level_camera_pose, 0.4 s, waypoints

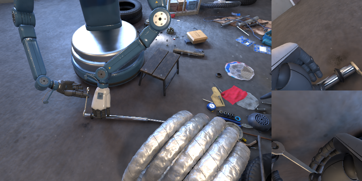R -370 897 721, 98 13 -14, -3 82 57, 6, tips 22 51 177, 34 79 179, 8 78 178, -14 61 79, -31 59 72. L -266 935 599, -9 100 1, 9 0 100, 16, tips 21 -48 177, 30 -85 178, 6 -86 177, -17 -85 172, -39 -89 155. Camera 1002, -2 77 64, 100 3 0
R408724430598513486497582557006t500500500i500500500m500500500r500500500l500500500 L434734400491600501509500600016t500500500i500500500m500500500r500500500l500500500

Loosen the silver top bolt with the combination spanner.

R405716419599513494497560580000t504528490i496483493m499491496l501500500 L433734397491600501509500600017
